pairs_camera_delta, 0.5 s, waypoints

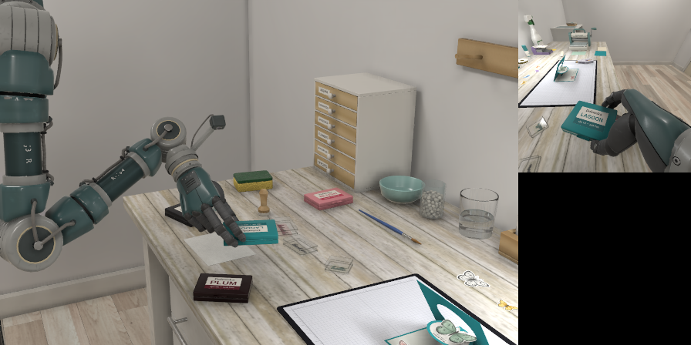R -44 106 1199, 59 77 26, 5 28 -96, 67, tips 15 7 124, 24 89 125, 6 89 125, -10 43 56, -22 42 51. Camera 605, -1 -94 -33

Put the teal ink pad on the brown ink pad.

position x=-49 y=+62 z=-25 rotation rx=+0.3 ry=+8.9 rz=+3.2 grip=-15 thumb thumb_x=+1 thumb_y=+20 thumb_z=-2 index index_x=-1 index_y=-11 index_z=+0 middle middle_x=+0 middle_y=-10 middle_z=-1 ring ring_x=+0 ring_y=-1 ring_z=+0 little little_x=+0 little_y=+0 little_z=+0
